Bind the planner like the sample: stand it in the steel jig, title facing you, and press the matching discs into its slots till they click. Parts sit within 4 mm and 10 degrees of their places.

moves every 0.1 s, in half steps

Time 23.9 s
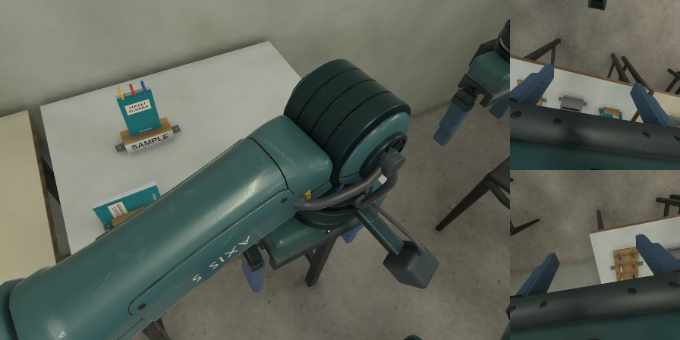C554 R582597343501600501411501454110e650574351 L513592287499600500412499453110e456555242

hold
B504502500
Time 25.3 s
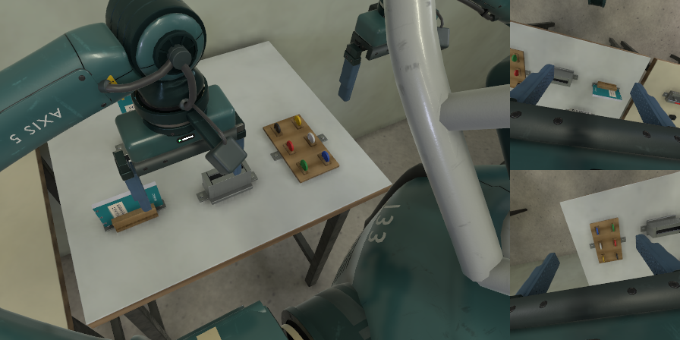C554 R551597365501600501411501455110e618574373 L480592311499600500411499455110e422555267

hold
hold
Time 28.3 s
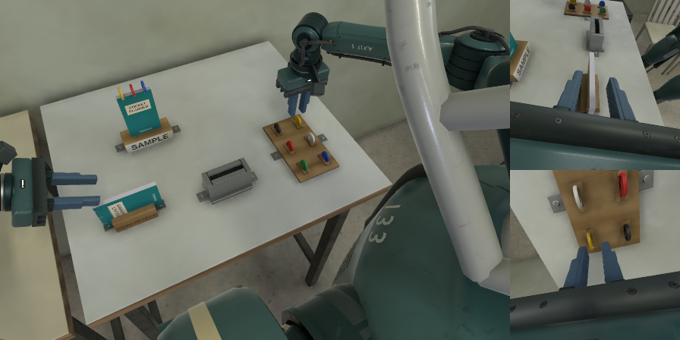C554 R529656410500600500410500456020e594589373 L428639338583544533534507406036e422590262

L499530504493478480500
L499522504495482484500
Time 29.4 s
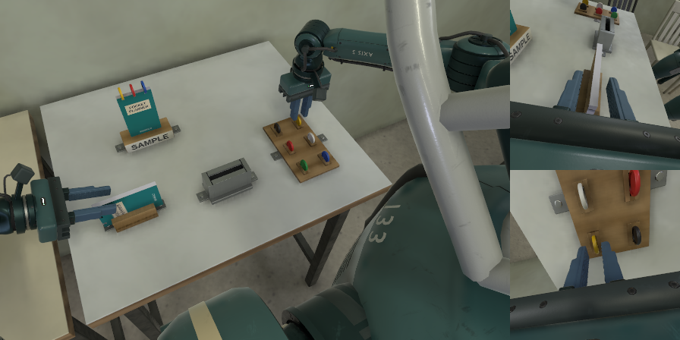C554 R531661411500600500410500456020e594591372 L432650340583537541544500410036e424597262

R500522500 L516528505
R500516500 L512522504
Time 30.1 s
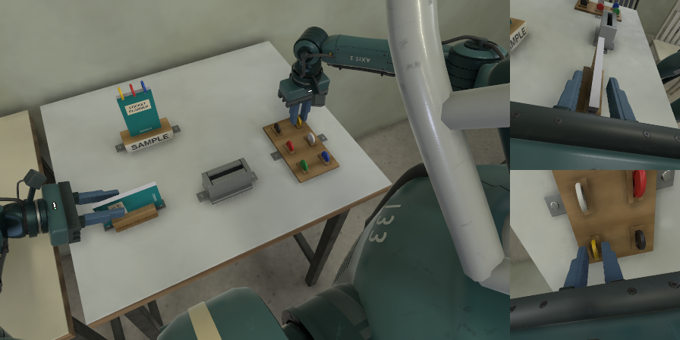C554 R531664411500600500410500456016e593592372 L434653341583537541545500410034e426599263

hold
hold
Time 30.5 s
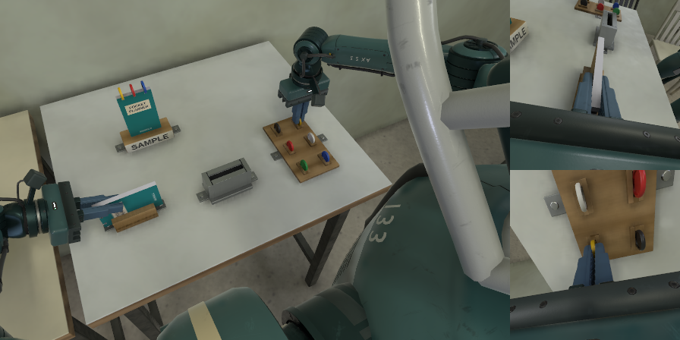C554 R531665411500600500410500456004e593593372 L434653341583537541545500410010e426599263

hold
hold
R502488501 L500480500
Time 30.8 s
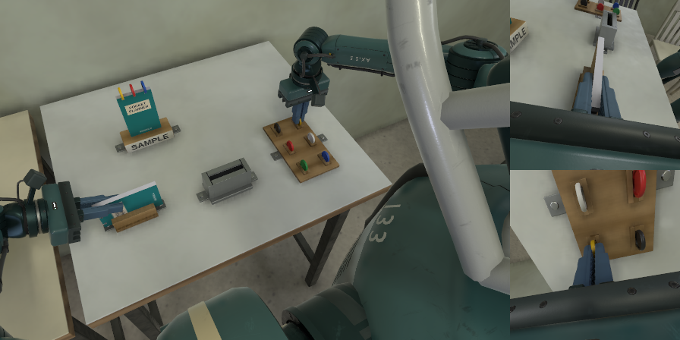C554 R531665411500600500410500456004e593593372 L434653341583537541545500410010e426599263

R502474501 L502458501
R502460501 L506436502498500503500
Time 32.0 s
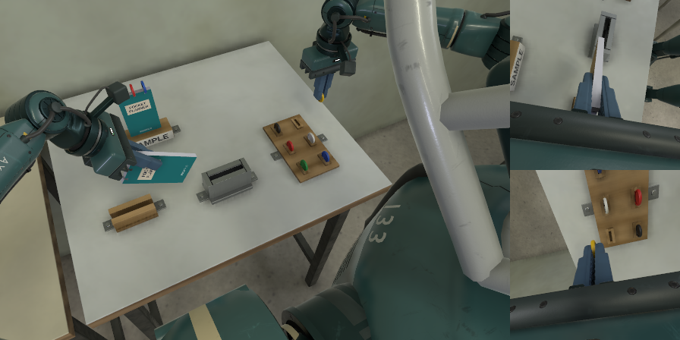C554 R542640408500600500410500456004e609582374 L456630350550583525545500410010e420574263

R532466491 L549484519482500534500
R526472492 L549488519482500534500
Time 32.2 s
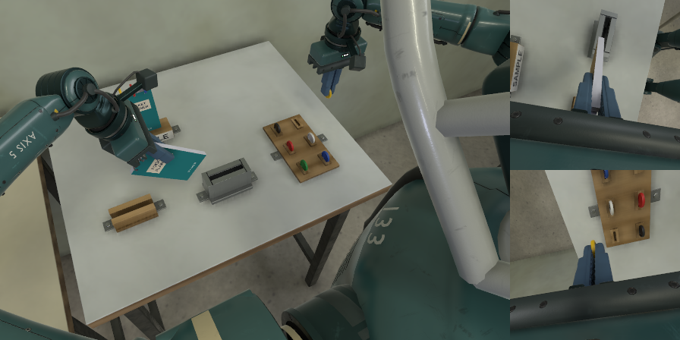C554 R545637407500600500410500456004e613581373 L461629352539590519545500410010e422570270

R522480494 L549490519484500535500
R512490497 L551494518485500534500
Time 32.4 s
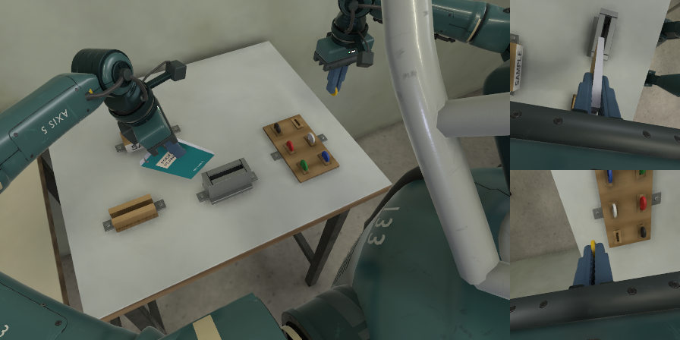C554 R548634406500600500410500456004e615580373 L466628355527595513545500410010e425565278

R503496500 L551496518482500534500
L549498519482500534500
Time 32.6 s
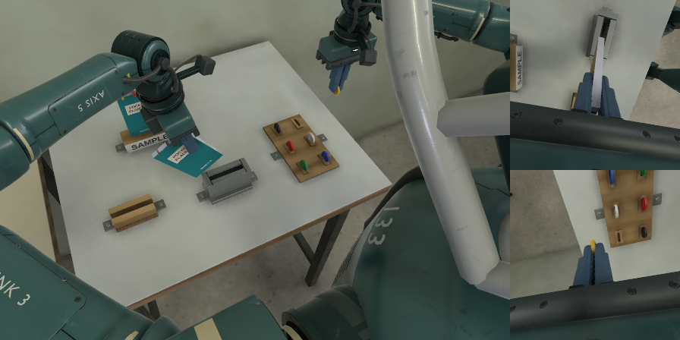C554 R548634406500600500410500456004e616580373 L472627357514599507545500410010e430562287

L550500520484500535500
L551500518485500534500
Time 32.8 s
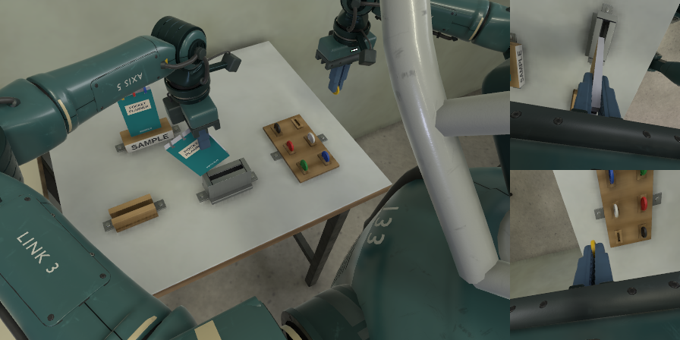C554 R548634406500600500410500456004e615580373 L477627359501600500545500411010e438559297

L551500518485500534500
L549506519482500534500
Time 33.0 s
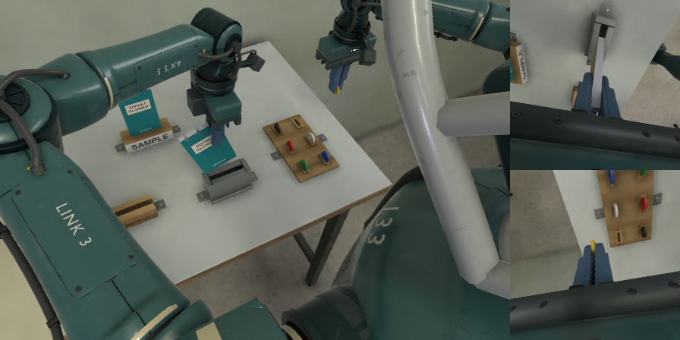C554 R548634406500600500410500456004e615580373 L482627361489599495545500411010e446557305

L545514516482500534500
L535522513487502528500
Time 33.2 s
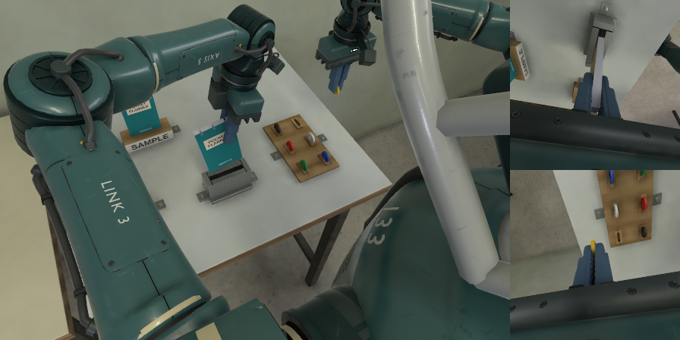C554 R548634406500600500410500456004e615580373 L487628363476596488545500411010e457557312

L524526508492502521500
L510518503496500512500
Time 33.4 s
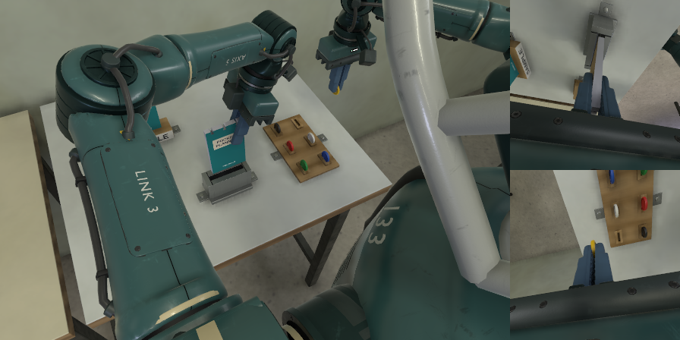C554 R548634406500600500410500456004e615580373 L490631364468593484544500410010e464559316

hold
hold
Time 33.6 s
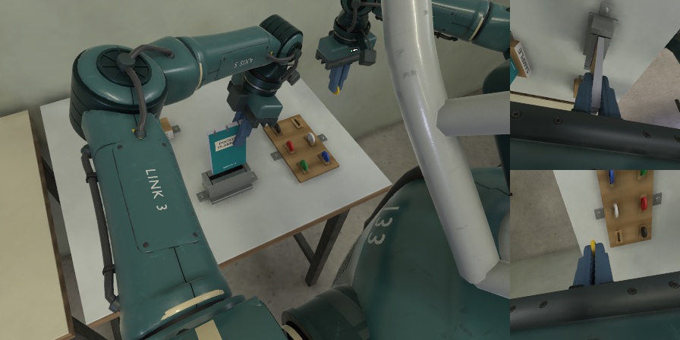C554 R548634406500600500410500456004e615580373 L490632364466593484544501410010e465559317

hold
L494500498
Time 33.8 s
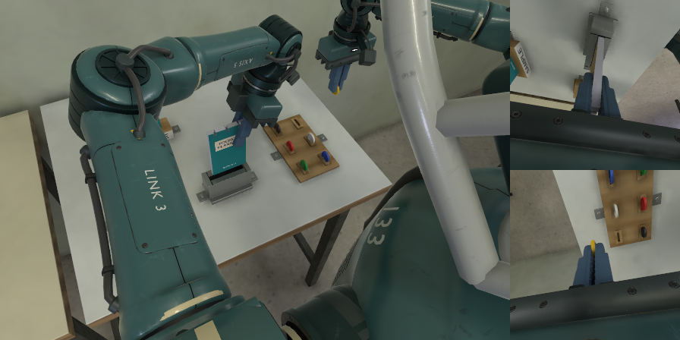C554 R548634406500600500410500456004e615580373 L490632364466593484544501410010e465559317

L491500496498500499500
L491506496
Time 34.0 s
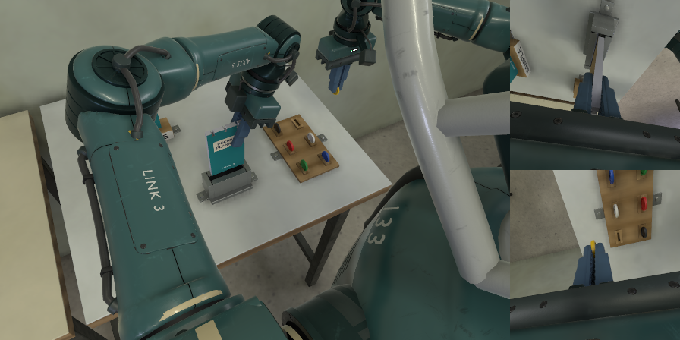C554 R548634406500600500410500456004e615580373 L489632364467593484544500410010e464559316

L497514498
L500520500
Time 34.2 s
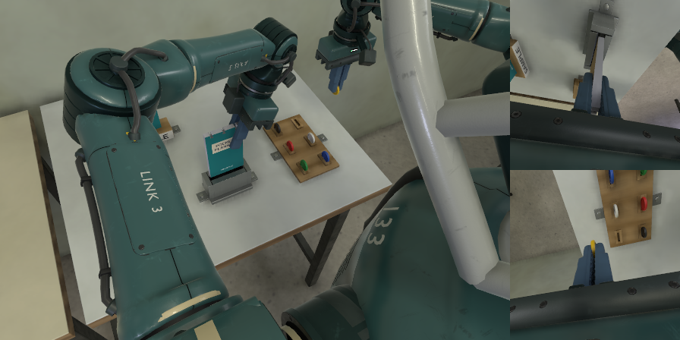C554 R548634406500600500410500456004e615580373 L489633363467593483544500410010e464560316

L500522500
L500530500
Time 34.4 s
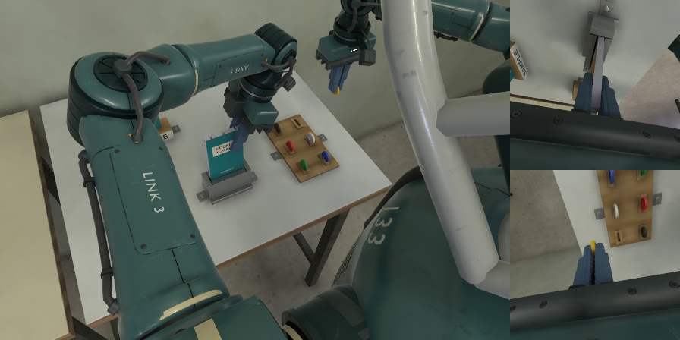C554 R548634406500600500410500456004e615580373 L489636363467593483544500410010e464562317

L500538500
L500542500
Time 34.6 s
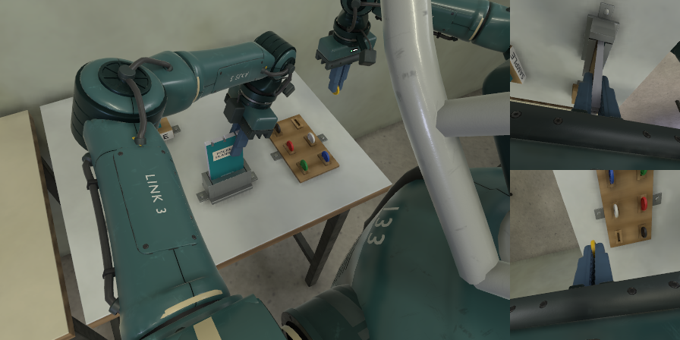C554 R548634406500600500410500456004e615580373 L489640363467593483544500410010e464564317

L500540500
L502532501
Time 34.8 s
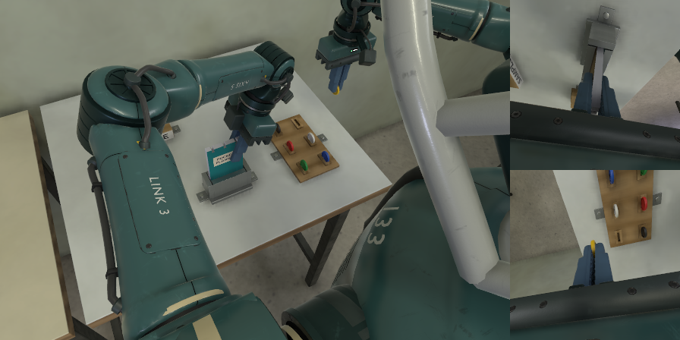C554 R548634406500600500410500456004e615580373 L489644363467593483544500410010e465567317

L502522501
L500512500
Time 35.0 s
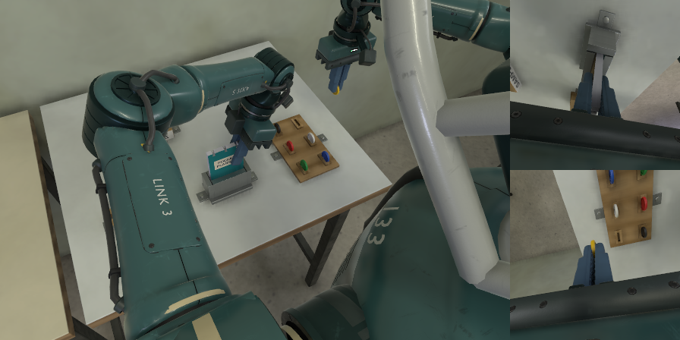C554 R548634406500600500410500456004e615580373 L489647364467593483544500410010e465568318

hold
hold
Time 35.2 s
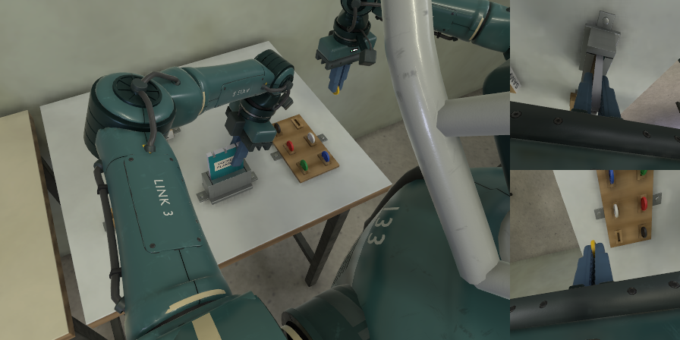C554 R548634406500600500410500456004e615580373 L489647364467593483544500410010e466568318

L500500500500500500520
hold
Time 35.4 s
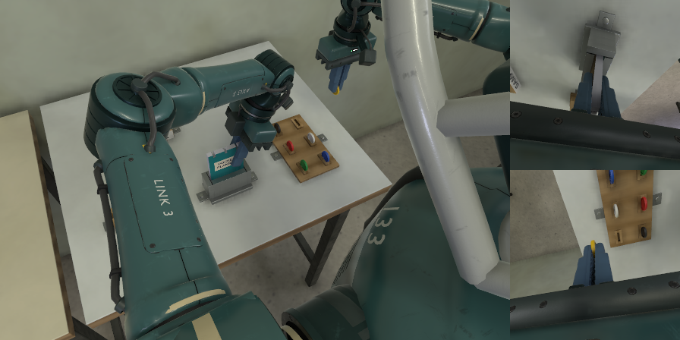C554 R548634406500600500410500456004e615580373 L489647364467593483544500410014e466568318

hold
hold
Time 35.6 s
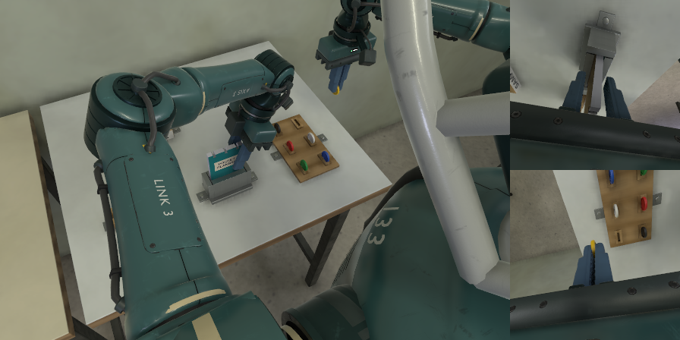C554 R548634406500600500410500456004e615580373 L489647364466593483544500410028e466568318

hold
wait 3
L498474499
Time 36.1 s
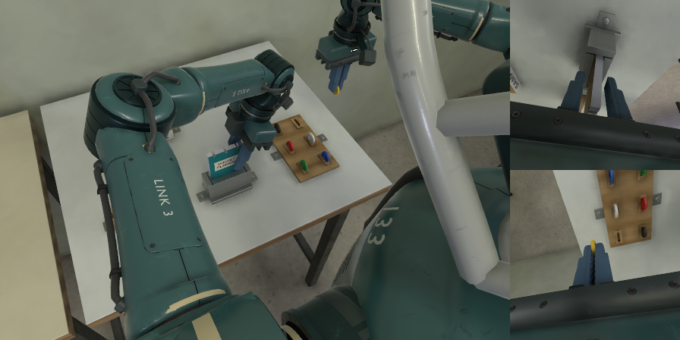C554 R548634406500600500410500456004e615580373 L489647364467593483544500410030e466568318

L498446499
L495422496
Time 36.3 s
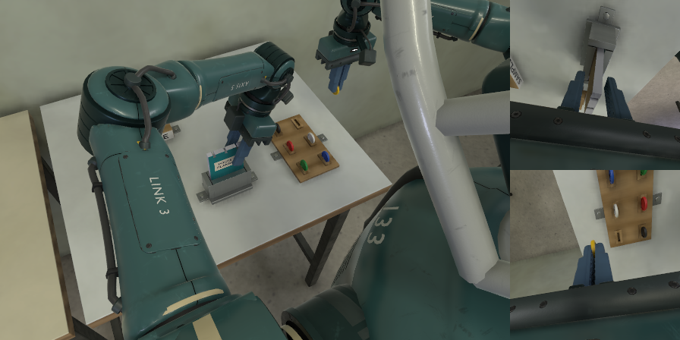C554 R548634406500600500410500456004e615580373 L488642363467593483544500410030e464565317

R497500498 L487414490501500498500
R479496485 L458436476504500495500
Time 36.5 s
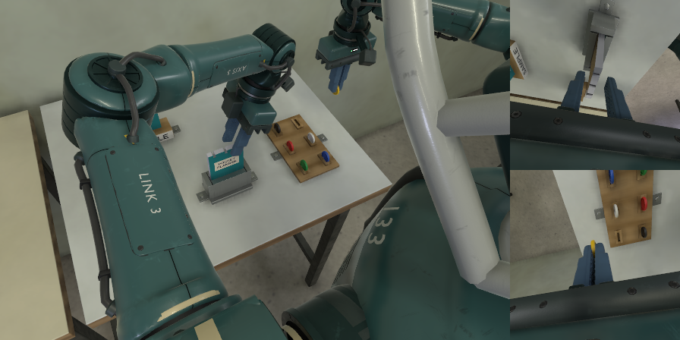C554 R548634406500600500410500456004e615580373 L487633363467593484544500410030e462560315

R454492468 L431468459503500492500
R430488453 L415490450503500490500e412478437
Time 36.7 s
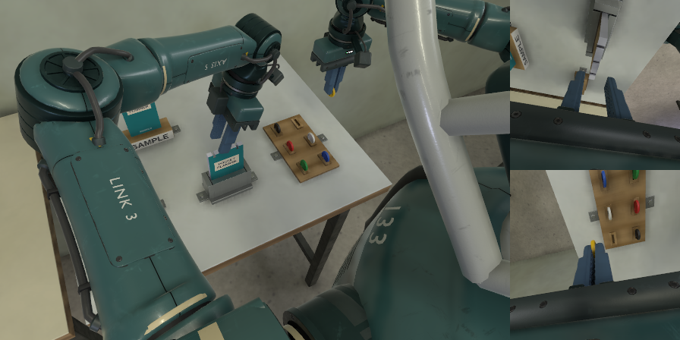C554 R543633403500600500410500456004e613580373 L481629358469594485544500410030e453556310

R417486444 L411496449504500491500
R414486438 L414496448504500491500
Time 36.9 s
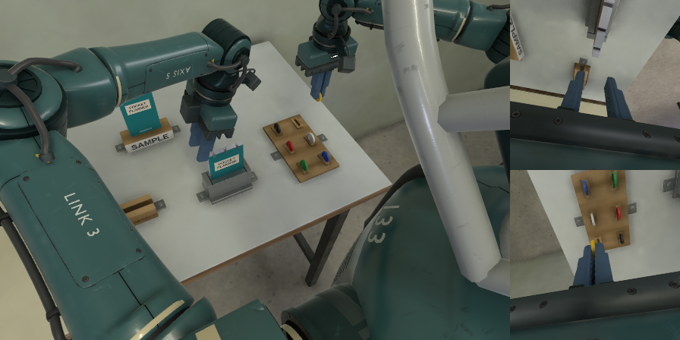C554 R537632398500600500410500456004e606579374 L473628354472595487544500410030e444554302

R414486438 L414496448504500491500
R412486440 L414496449504500491500
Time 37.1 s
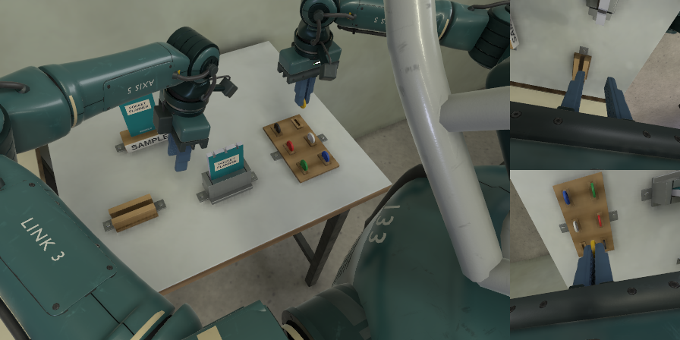C554 R525630390500600500410500456004e599579375 L462628347477597489544501410030e436554293

R412486440 L412496447503500492500
R412486437 L412496447503500492500
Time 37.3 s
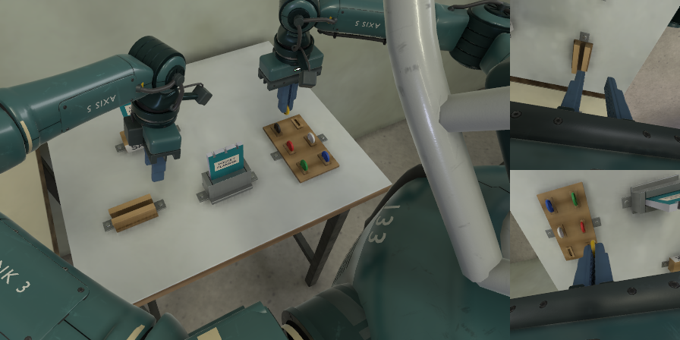C554 R515629383500600500410500456004e590578374 L453627341480597491544500410030e429554283

R411488439 L414496449504500491500e456504408
R414492441498498499500 L414496449503500490500e465504409
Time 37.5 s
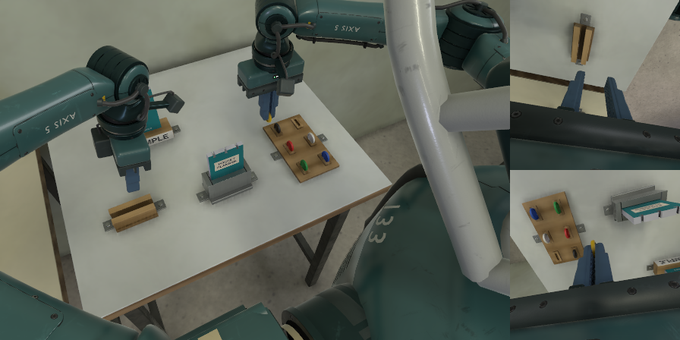C554 R506627377500600500410500456004e581578373 L443627335483598493544501410030e424555273

R417498444 L415496450503498490500
R420504443 L429496458503498492500
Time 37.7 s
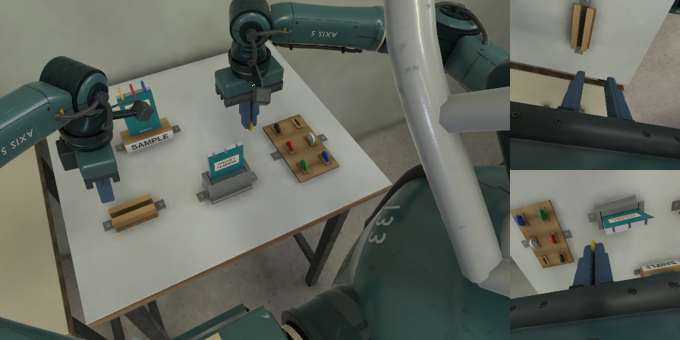C554 R497627370501600500410500456004e571577370 L434626329488599494544500410030e421556263

R423508446 L445498467502500497500
R435512457 L469498482501500498500
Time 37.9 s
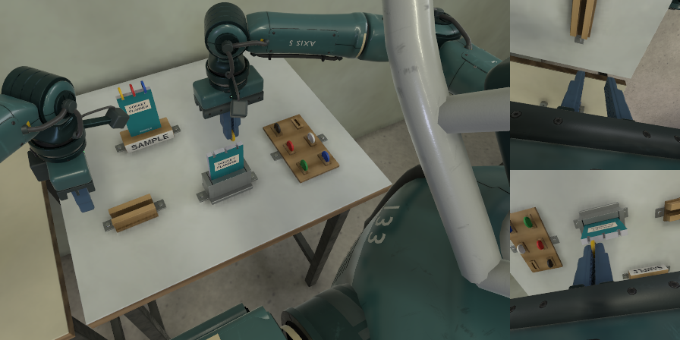C554 R488628364501600500410500455004e563577367 L428626326489599495544500410030e420558257

R451512469
R474508481
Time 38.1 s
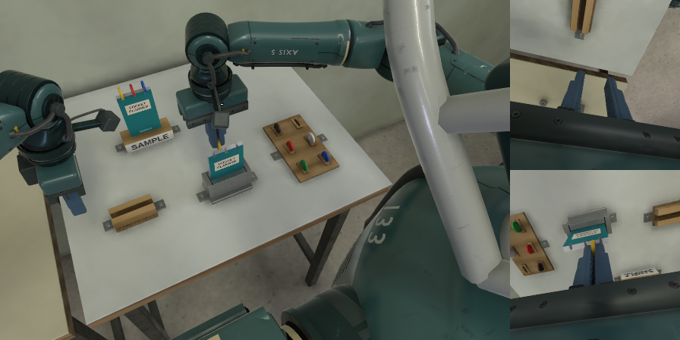C554 R484629361500600500410500455004e557578364 L427626325490599495544500410030e419558255

hold
R500500500
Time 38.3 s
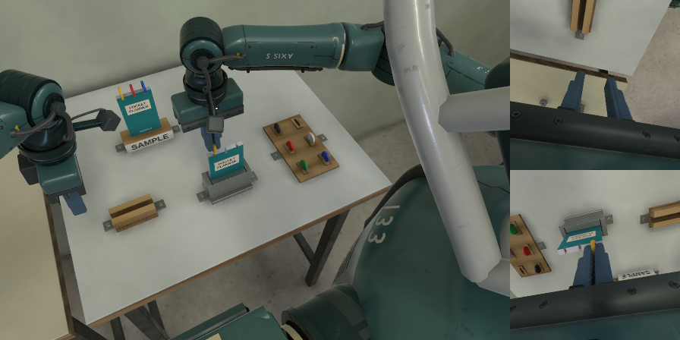C554 R482629360500600500410500456004e557578363 L427626325490599495544500410030e419558256

hold
hold
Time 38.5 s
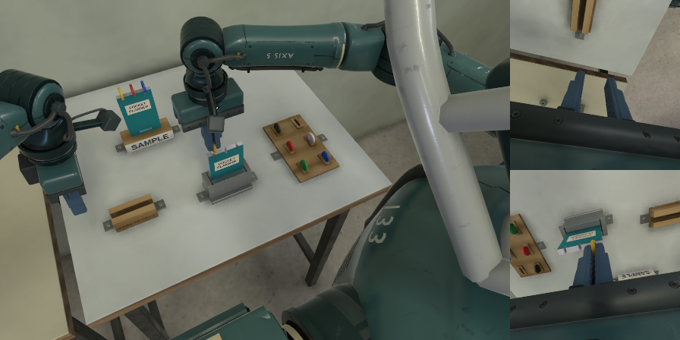C554 R482629360500600500410500455004e557578363 L427626325490599495545500410030e419558256

R499506504
R497514508
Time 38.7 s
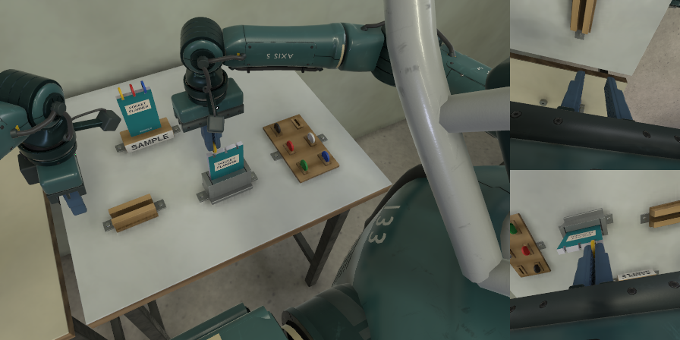C554 R481630360500600500410500455004e557578363 L427626325490599495545500410030e419558256

R498518506
R499516502
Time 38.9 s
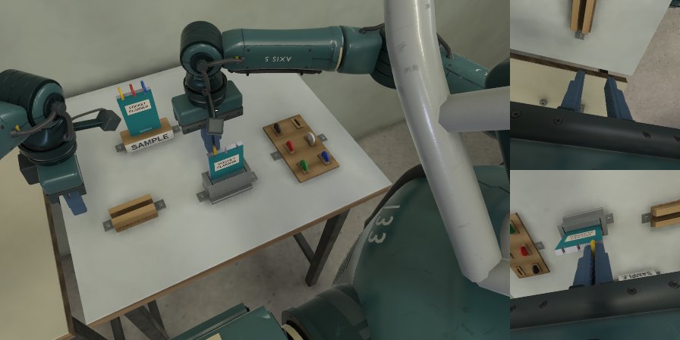C554 R481632361500600500410500455004e556579363 L427626325490599495545500410030e419558256

R500516500
R500518500
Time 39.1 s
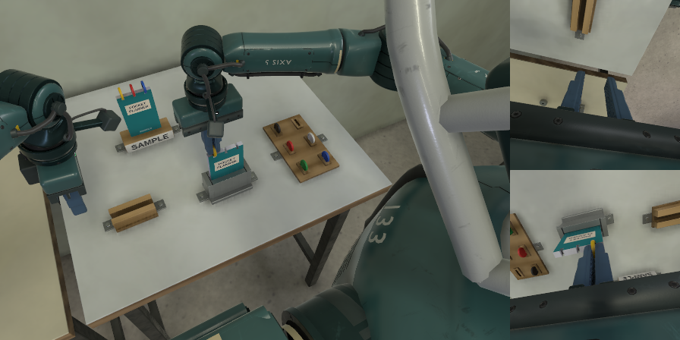C554 R481634361500600500411500455004e556580363 L427626325490599495545500410030e419558256

R500518500
R500518500
